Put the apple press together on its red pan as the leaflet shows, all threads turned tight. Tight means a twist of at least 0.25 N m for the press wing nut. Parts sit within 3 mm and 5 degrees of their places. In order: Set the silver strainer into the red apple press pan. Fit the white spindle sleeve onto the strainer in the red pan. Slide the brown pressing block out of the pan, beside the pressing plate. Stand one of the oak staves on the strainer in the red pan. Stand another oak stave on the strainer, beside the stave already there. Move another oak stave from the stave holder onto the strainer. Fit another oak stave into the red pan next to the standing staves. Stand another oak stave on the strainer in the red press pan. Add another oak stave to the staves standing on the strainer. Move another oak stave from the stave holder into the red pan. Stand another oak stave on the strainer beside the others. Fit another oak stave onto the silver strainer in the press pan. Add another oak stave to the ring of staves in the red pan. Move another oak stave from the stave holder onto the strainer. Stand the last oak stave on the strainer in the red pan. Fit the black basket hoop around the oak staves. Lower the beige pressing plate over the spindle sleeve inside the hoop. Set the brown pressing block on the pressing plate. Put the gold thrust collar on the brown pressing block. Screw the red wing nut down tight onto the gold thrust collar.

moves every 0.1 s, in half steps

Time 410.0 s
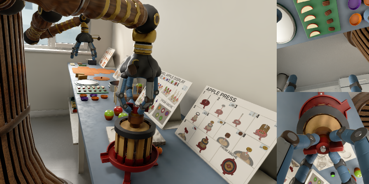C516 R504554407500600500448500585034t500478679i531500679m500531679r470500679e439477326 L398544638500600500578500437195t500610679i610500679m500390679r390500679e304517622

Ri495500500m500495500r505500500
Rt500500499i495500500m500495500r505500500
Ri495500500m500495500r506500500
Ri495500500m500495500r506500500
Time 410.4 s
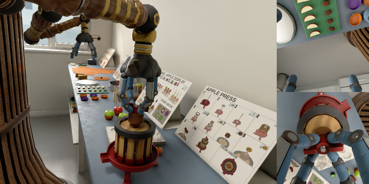C516 R504554407500600500448500585029t500477679i526500679m500526679r475500679e439477326 L398544638500600500578500437195t500610679i610500679m500390679r390500679e304517622

Ri495500500m500495500r500500499
Ri498500499m500498499r503499498
Rt500510495i487500493m500487493r515499492
Rt500516491i478500487m500478487r525499487
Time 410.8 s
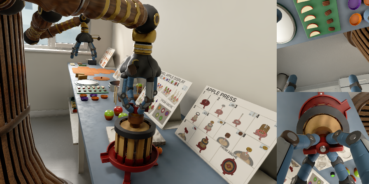C516 R504554407500600500448500585025t500478679i522500679m500522679r478501679e439477326 L398544638500600500578500437195t500610679i610500679m500390679r390500679e304517622

R497498499t500517490i477500486m500477486r525499486
Rt500518490i475500485m500475485r526499485
Rt500520489i472501483m499472483r529499483
Rt500522487i470501480m499470480r531499480
hold
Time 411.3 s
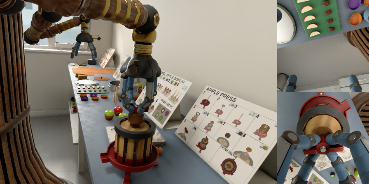C516 R504555407500600500448500585023t500479678i522500678m500522678r479501678e439477326 L398544638500600500578500437195t500610679i610500679m500390679r390500679e304517622

R497496499500504500500
R497496499500524500500
R497496499500544500500
R497496499500554500500t500519489i473500483m499472483r528498483
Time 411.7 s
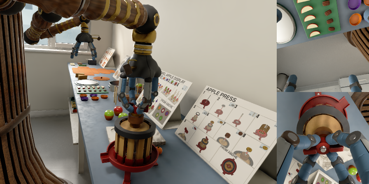C516 R504555407500600500459500591023t500479678i521500678m500522678r479501678e439478326 L398544638500600500578500437195t500610679i610500679m500390679r390500679e304517622

R497496499500556500500t500515492i479500488m499478488r522498488
R497498499500554500500i479501488e499500498
R497498499500554500500t500516490i477501486m498477486r524497486
R497498499500556500500t500519489i474502484m498473484r527497484
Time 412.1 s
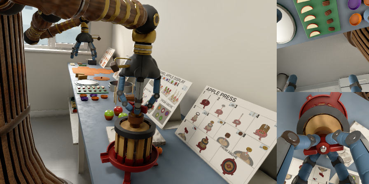C516 R504555407500600500504500600023t500479678i522499678m502522678r479502678e439479326 L398544638500600500578500437195t500610679i610500679m500390679r390500679e304517622

R497498499500556500500t500521487i471502481m497471481r530496481
R497498499500554500500t500522487i469503480m496469480r531495480
R496498500500552500500i469504480e500504500
R496498500500534500500i469505480m494469480r530493481
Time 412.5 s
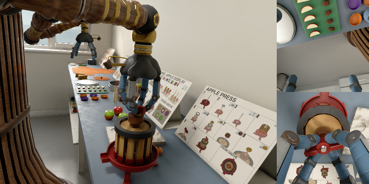C516 R504555407500600500543500590023t500479678i522497678m504522678r480504678e439481326 L398544638500600500578500437195t500610679i610500679m500390679r390500679e304517622

hold
Ri469508480m492469480r529489481
hold
R498498501501504502500i470510480m491469480r530488481
R498498501502516499500
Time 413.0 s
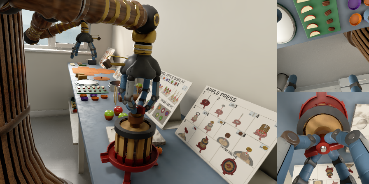C516 R504555407500600500548500588023t500479678i522496678m504522678r480505678e439481326 L398544638500600500578500437195t500610679i610500679m500390679r390500679e304517622

R496498500502526499500i469511480m490469480r529487481
R496498500500520500500
Ri470512480r530485480
hold
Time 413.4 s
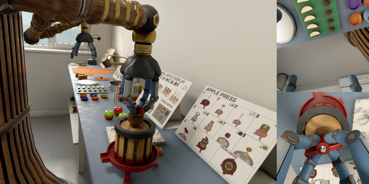C516 R504555407500600500557500582023t500479678i522496678m503522678r480505678e439482326 L398544638500600500578500437195t500610679i610500679m500390679r390500679e304517622

Rt501522486i470513479m490469479r530484480
Rt501517490i475506485m496476486r525491485
R498496501t500506497i492504496m497491496r508496496
Rt500499500i501500500m500501500r499500500
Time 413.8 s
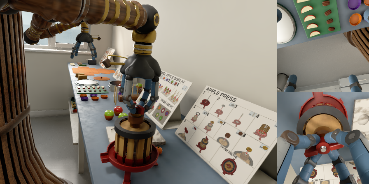C516 R504554407500600500557500582024t500478679i522495678m504522678r479505678e439482326 L398544638500600500578500437195t500610679i610500679m500390679r390500679e304517622

Rt500499500
Rt500499500i502501500m499502500r498499500
Rt500498500i502502500m499502500r498499500
R497498499t500495500i506502500m499506500r493498500
Rt500488499i513504500m498511500r486495499
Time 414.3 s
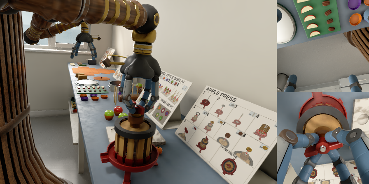C516 R504554407500600500558500581031t500475679i525495678m503526679r476506679e439482326 L398544638500600500578500437195t500610679i610500679m500390679r390500679e304517622

Rt500484500i521506500m498516500r479494499
Rt500482500i527506499m498518500r473494499
Ri516502501r480496500
Rt500493500i505500501m499508500r493499501
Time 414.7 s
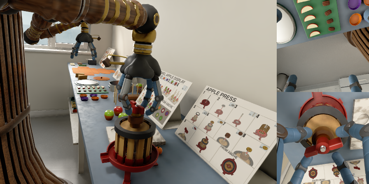C516 R504554407500600500558500581069t500455679i550501678m501544678r450499678e439482326 L398544638500600500578500437195t500610679i610500679m500390679r390500679e304517622

Rr502501501
hold
R497492499
R497472499r502500500e502478499
